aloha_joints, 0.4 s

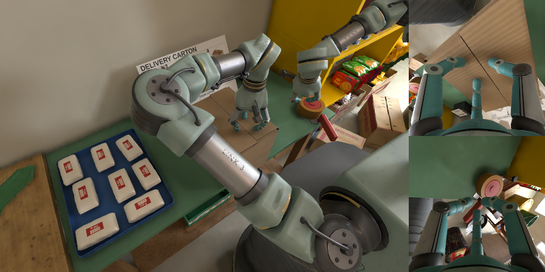R joints 126 25 -126 122 -113 100 -29, 435 -214 162, 16 -42 -89, -16 -90 40, 19, tips 0 -18 146, 15 9 146, -15 9 146. L joints 120 29 -102 116 -95 99 145, 399 97 219, 0 0 -100, -4 100 0, 50, tips 0 33 147, 28 -16 147, -29 -17 147. Torso joints 273. Base. Camera 55 432 733, 55 -30 -78, -49 -87 -2
[2.100, 0.505, -1.774, 2.025, -1.662, 1.725, 2.522, 0.35, 0.000, 0.033, 0.147, 0.028, -0.016, 0.147, -0.029, -0.017, 0.147, 2.205, 0.443, -2.191, 2.127, -1.968, 1.752, -0.505, 0.14, 0.000, -0.018, 0.146, 0.015, 0.009, 0.146, -0.015, 0.009, 0.146, 0.273, 0.000, 0.000, 0.000]

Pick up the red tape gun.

[2.094, 0.507, -1.778, 2.029, -1.665, 1.721, 2.524, 0.38, 0.000, 0.035, 0.147, 0.032, -0.018, 0.148, -0.029, -0.017, 0.147, 2.224, 0.545, -2.214, 2.141, -1.963, 1.682, -0.699, 0.61, 0.000, -0.054, 0.147, 0.047, 0.027, 0.146, -0.047, 0.027, 0.147, 0.273, 0.000, 0.000, 0.000]
